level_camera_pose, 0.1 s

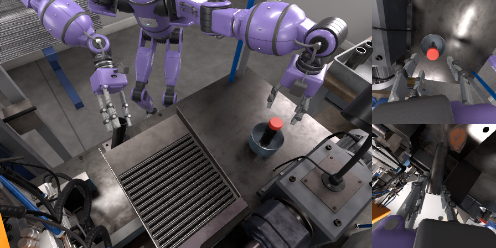R -189 598 421, 29 48 -83, 75 42 51, 37. L 320 553 455, 0 100 0, -88 0 48, 71. Camera 775, 2 82 57, 100 -3 0
R453650355529548417575542551037 L580638364500600500412500548071

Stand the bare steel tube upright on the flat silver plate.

R452649354527553420582531548029 L580638364500600500412500548070
